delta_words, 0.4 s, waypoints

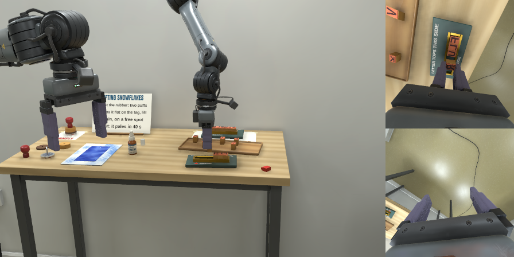R -235 240 772, 1 100 0, -71 1 -70, 94. L 37 436 1286, 0 100 0, -10 0 -100, 21. Base. Camera 507, -1 28 96, 100 3 0

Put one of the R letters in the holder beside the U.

R right 0 L down 5 tipaway 0 close 21 B500500500
